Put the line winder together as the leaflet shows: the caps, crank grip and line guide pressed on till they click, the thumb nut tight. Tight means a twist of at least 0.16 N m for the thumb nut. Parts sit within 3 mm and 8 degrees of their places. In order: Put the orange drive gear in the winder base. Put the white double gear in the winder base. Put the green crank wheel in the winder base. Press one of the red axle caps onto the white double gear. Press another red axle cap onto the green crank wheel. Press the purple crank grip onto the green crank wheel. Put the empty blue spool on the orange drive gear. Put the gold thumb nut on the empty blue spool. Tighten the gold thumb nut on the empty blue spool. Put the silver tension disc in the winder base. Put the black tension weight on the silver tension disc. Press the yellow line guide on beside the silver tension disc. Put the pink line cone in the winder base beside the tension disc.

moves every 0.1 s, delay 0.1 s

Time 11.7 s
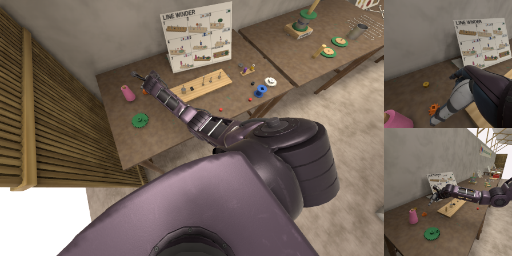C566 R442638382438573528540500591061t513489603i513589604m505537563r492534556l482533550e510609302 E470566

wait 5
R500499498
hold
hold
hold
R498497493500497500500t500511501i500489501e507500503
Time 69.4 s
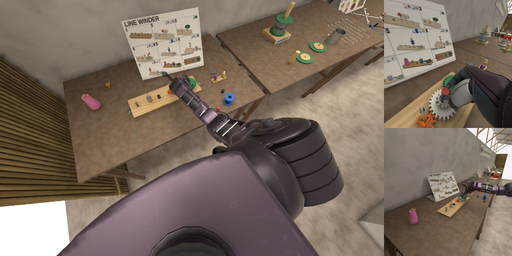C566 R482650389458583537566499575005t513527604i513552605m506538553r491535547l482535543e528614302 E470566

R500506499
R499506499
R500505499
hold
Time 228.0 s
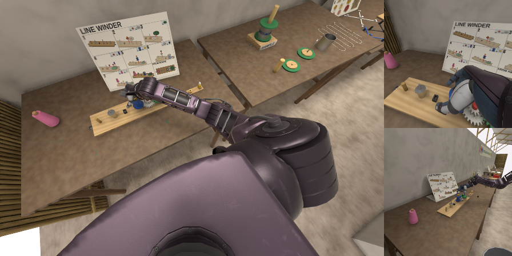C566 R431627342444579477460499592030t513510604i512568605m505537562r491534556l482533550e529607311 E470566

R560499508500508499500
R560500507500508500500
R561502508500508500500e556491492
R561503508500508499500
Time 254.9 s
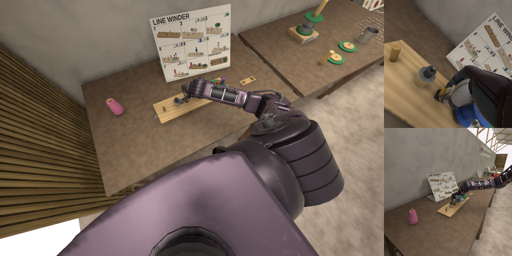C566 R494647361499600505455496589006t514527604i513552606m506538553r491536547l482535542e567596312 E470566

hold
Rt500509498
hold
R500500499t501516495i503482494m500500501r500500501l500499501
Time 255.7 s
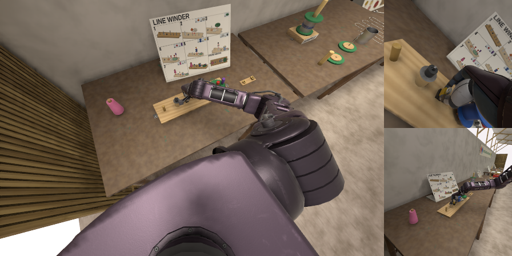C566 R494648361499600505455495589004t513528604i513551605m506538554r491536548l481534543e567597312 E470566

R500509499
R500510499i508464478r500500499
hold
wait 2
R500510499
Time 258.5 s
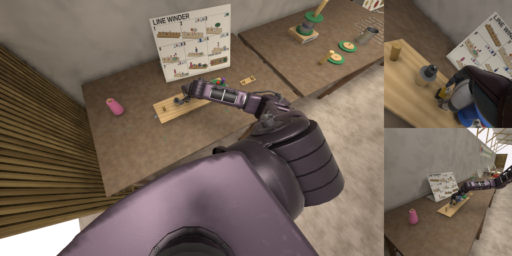C566 R494648361499600505455496589019t513518605i513561605m506537561r492534553l482533548e567597311 E470566

Rr500500501
hold
R499494499
R499485499
R493475499499500502500
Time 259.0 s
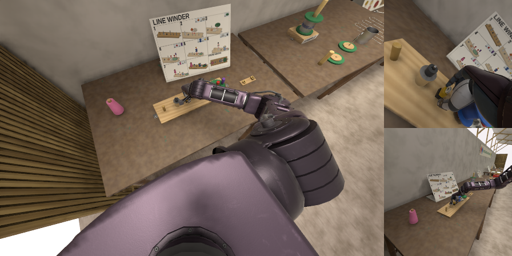C566 R495647361500600505455496589019t513518605i513561605m506537562r492534555l482533550e568596312 E470566

R481468498497500505500
R469463497495501508500
R460460497494501511500
R454461496492501513500
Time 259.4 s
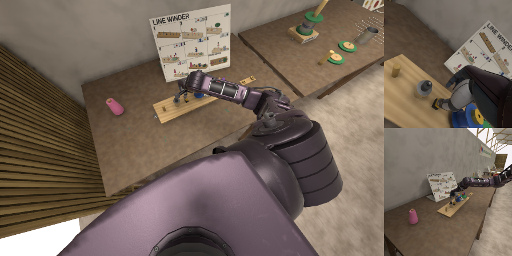C566 R488636360494600501456496590019t513518605i513561605m506537562r492534555l482533550e565595314 E470566

R449464496492500515500
R446473495491500516500
R442482495491501517500e462507506
R440491495491501517500
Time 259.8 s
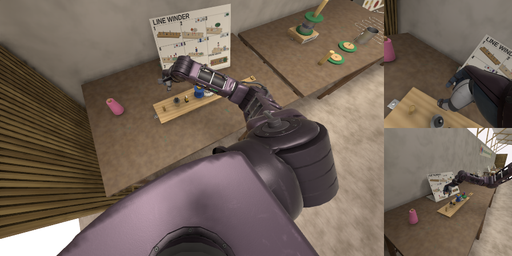C566 R469623359475596491457498590019t513518605i513561605m506537562r492534555l482533550e553596319 E470566

R439497495491501517500
R439502494492501517500
R440506494493501516500
R444508494494501514500
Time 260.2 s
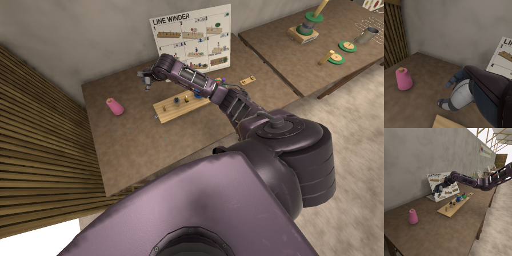C566 R443621356452585479459500591019t513518605i513561605m506537562r492534555l482533550e532601318 E470566

R450509495495500512500
R457510496496500510500
R464510496497501507500
R473510496498501505500
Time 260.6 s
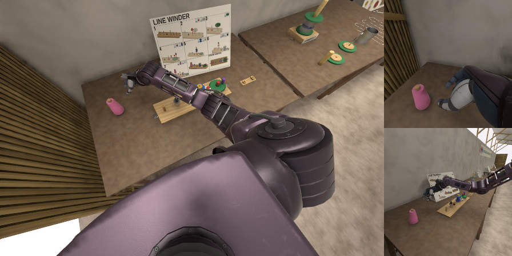C566 R424624355440575472458500591019t513518605i513561605m506537562r492534555l482533550e518602315 E470566

R482512496
R491511497
hold
hold
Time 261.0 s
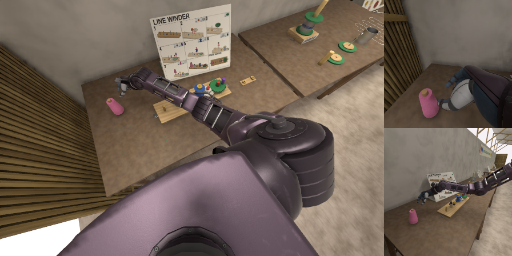C566 R417627354438573472459501591019t513518605i513561605m506537562r492534555l482533550e514602313 E470566

R500500499
hold
R499501498t500494500i500506500
R494504496t500486500i500514500
R488508494
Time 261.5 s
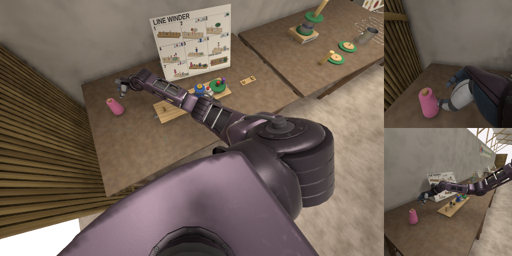C566 R417629354438573472459500591027t513513605i512567605m506537562r492534555l482533550e513602312 E470566

R483511491i500508500
R481513490
R482514490
R484514492
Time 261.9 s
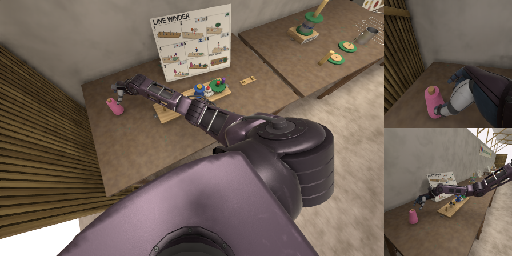C566 R411633351438573472459500591039t513504605i512575605m506537562r492534555l482533550e509602310 E470566

R487513493
R488511494
R490509495
R492508496
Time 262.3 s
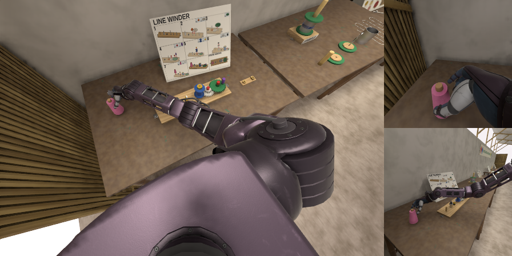C566 R406638349438573472459500591040t513504605i512575605m506537562r492534555l482533550e503601308 E470566

R494507496
R496505497
R498503498
hold
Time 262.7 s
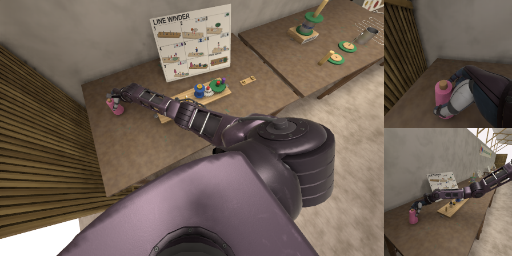C566 R404641348438573472459500591040t513504605i512575605m506537562r492534555l482533550e499600307 E470566

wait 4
R500498499
hold
hold
hold
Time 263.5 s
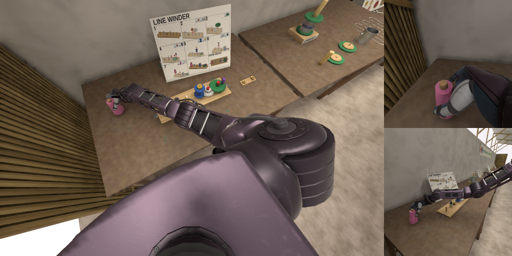C566 R404640348438573472459500591040t513504605i512575605m506537562r492534555l482533550e499600307 E470566

Rt499503500i500495500
hold
Rt500503500
Rt500503500i500495500
Ri500495500
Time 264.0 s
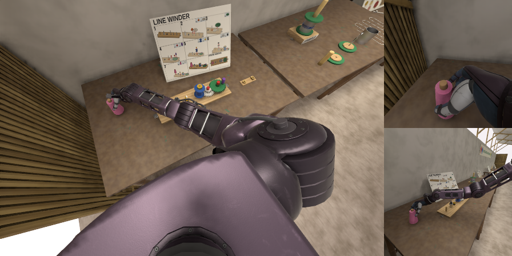C566 R404640348438573472459500591035t512506605i512570605m506537562r492534555l482533550e500600307 E470566

Rt500503500i500495500
Rt500503500i500495500
Rt500503500i500495500
Rt500504500i500497500
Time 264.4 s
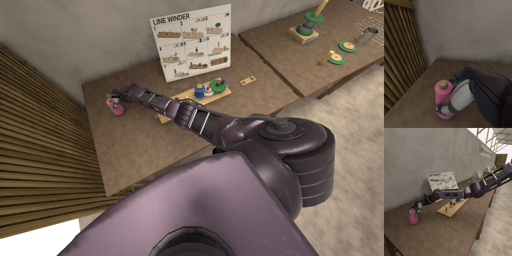C566 R404640348438573472459500591028t512510605i512564605m506537562r492534555l482533550e499600307 E470566

Rt500504500i500501500
Rt500504500
Ri501494499
Rt501509499i502486498m500500498r500500499l501501498
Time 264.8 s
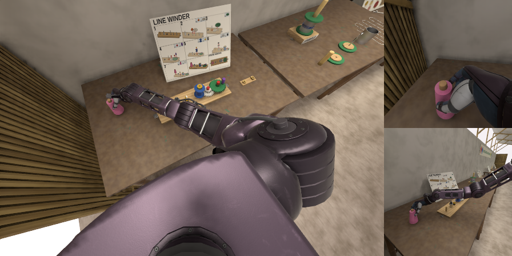C566 R404640348438573472459500591026t512513605i512565606m506537562r492534555l482533550e499600307 E470566

Rt501516497i502480496m500500497r500500497
Rt502518496
Rt502520495i502481495m500500497l500500498
Rm500500497r500500498
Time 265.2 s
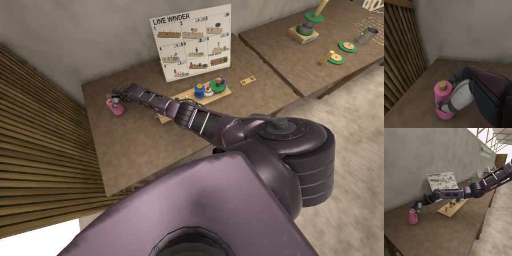C566 R404640348438573472459500591023t513514605i513562605m506537560r492534553l482534548e500600307 E470566

Rt501519496r500500498l500500498
Rm500500497r500500498l501500498
hold
R500496499m500500498r500500498l500501498
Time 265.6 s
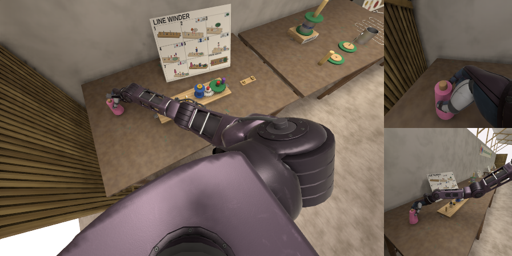C566 R404640348438573472459500591023t513514604i513562605m506537556r492534550l483533546e499600307 E470566

R502490499m500500498l500500498
R507482499501501500500
R515477498t502519496m500501498r500501498l500501499e521507506
R524472498500502500500
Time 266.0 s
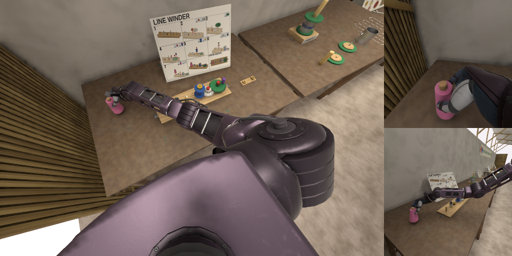C566 R406636348438573473460500592023t512514604i513562605m506537554r492534549l482534544e501601307 E470566

R531467498500503500500
R540465498500505500500
R547466497500505500500
R555473497500506500500r500501499l500500499
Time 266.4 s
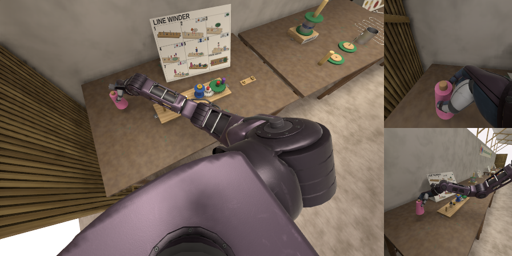C566 R421623347436573477466500594023t512514604i513562605m506538553r492535547l482535543e518606309 E470566

R560483497500506500500
R562492497500506500500
R561499497499505500500e557505493
R557504497499504500500e555502492
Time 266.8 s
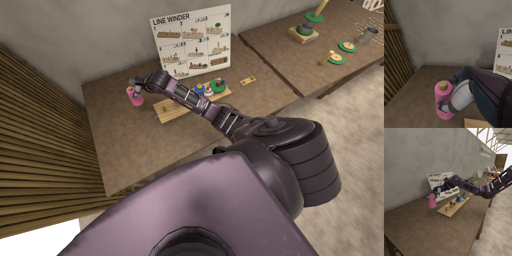C566 R441618347435573482473499596023t512514604i513562605m506538553r492536547l482535542e532610308 E470566

R551506498500504500500e551500490
R544507498500504500500e544498489
R537507498e537496489
R527508498500501500500t503519496e528497491
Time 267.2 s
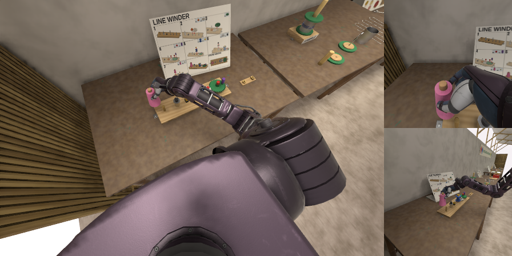C566 R460620347433573485478500598023t512514604i513562605m506538553r492536547l482535542e551610304 E470566

R518510499500501500500e519498492
R509509499
hold
hold
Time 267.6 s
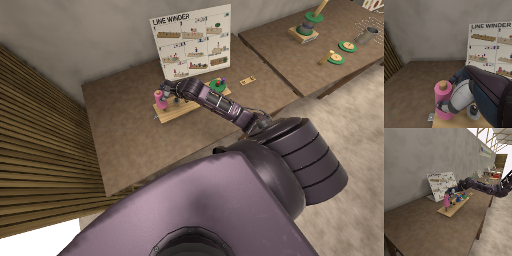C566 R466624347433573486479500598023t513514604i513562605m506538553r492536547l482535542e560609301 E470566

hold
hold
hold
R499500500
R499502500500500499500
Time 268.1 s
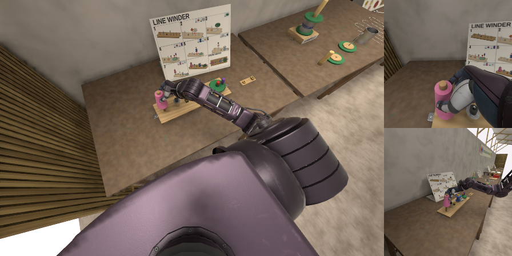C566 R466624347433573486479500598023t513514604i513562605m506538553r492536547l482535542e560609301 E470566

R499504500
R499505500500500499500
R499506500
R500506499
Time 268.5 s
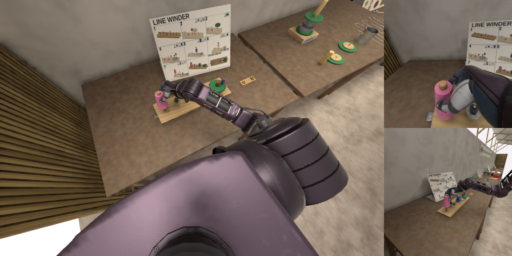C566 R466626347434574486479500598023t513514604i513562605m506538553r492536547l482535542e559610301 E470566

R500507499
R500506499
R499506499
R499506499
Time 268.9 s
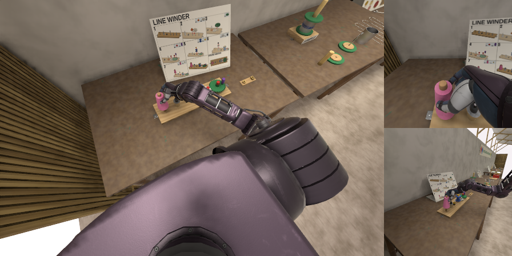C566 R466628347434574486479500598023t513514604i513562605m506538553r492536547l482535542e559610300 E470566

R499506499
R500506499
R500506499
R500506499
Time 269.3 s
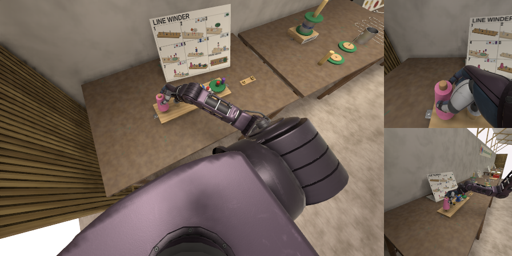C566 R466631347434574486479500598023t513514604i513562605m506538553r492536547l482535542e559611299 E470566

R499506499
R499506499
R499506499
R499506499
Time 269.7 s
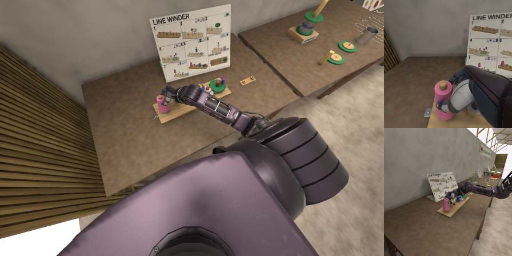C566 R466633347434574486479500598023t513514604i513562605m506538553r492536547l482535542e559611298 E470566

R499506499
R500506499
R500504500
R500503500
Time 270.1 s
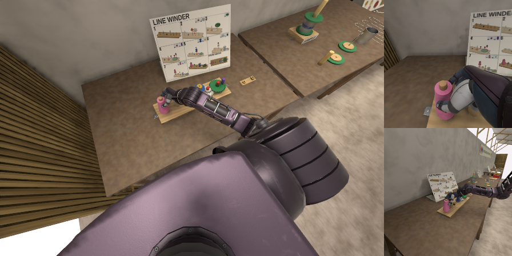C566 R466636347434574486479500598023t513514604i513562605m506538553r492536547l482535542e559612297 E470566

hold
R499501499
hold
hold
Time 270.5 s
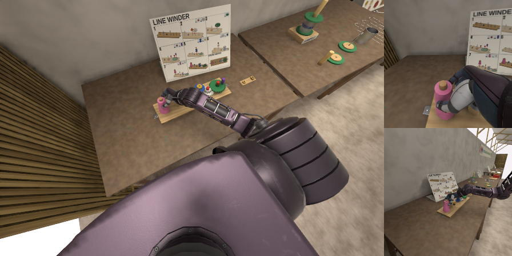C566 R466637347434574486479500598023t513514604i513562605m506538553r492536547l482535542e559612297 E470566

Rt501515497i501484496
R499499499t500506499i500494499
Rt500499500i500501500
Rt500497500i501503500
Rt501495500i501505500
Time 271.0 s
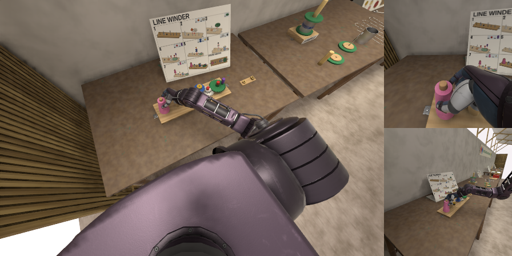C566 R466636347434574486479500598025t513513604i512562605m506538553r492536547l482535542e559612297 E470566

Rt500490500i500512500m500499504r500499501l500500502
Rt500493500i500510500m500500505r500498505l500499502
Rt500496500i500506500m500500505r500499504l501498505
Rm500500505r500499506l500499503
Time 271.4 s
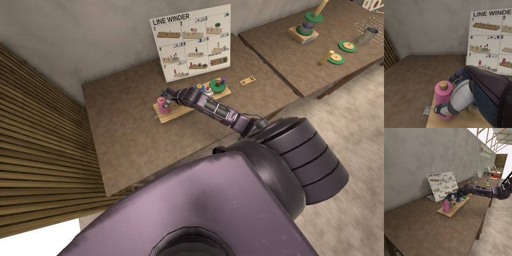C566 R466636347434574486479500598038t513505604i513573606m506537556r492535548l481535544e559612297 E470566

R503497500t500501500l501498503
R508490501m499499504r500500504l501499502
R513483501500501500500r500500502l501499502
R513478499500502500500
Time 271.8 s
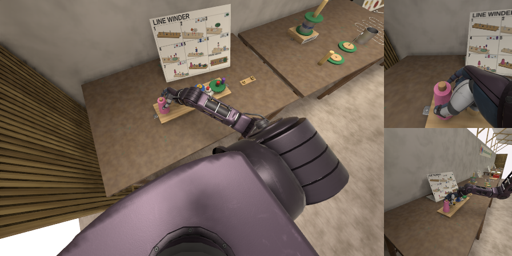C566 R468635347434574486479500598038t513505604i513574606m506537561r492534554l482532548e560611297 E470566

R505476492500505500500l500500501
R492474479500509501500
R481477468500513501500
R476485462500515501500l500501501e466526472
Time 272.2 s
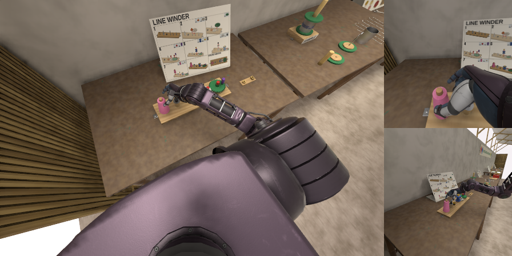C566 R470626344433573490485500599038t513505604i513574606m505537562r492534555l482532549e561612296 E470566

R477495462500514501500
R480502466500512501500
R484504473500509501500
R488502479
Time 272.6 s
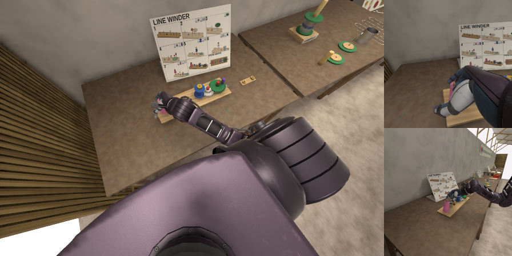C566 R462623331431572503504500600038t513505604i513574606m505537562r492534555l482533550e549621285 E470566

R492500486500502500500
R496499492
hold
hold
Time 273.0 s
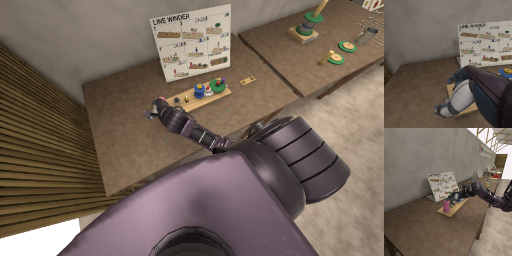C566 R459623326431572506509500600038t513505604i513574606m505537562r492534555l482533550e544623279 E470566

hold
R499500500
hold
R498501501
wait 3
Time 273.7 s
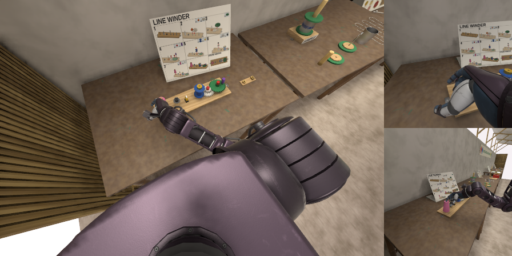C566 R458623326431572506508500600038t513505604i513574606m505537562r492534555l482533550e544623279 E470566

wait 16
B495500500
B484500500
B469500500
B455500500
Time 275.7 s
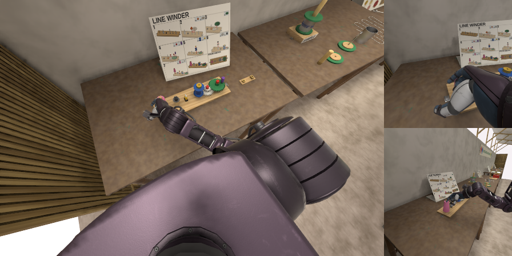C566 R459624325431572505508500600038t513505604i513574606m505537562r492534555l482533550e545623277 E470566

B446500501
B442500501
B445500500
B454500500
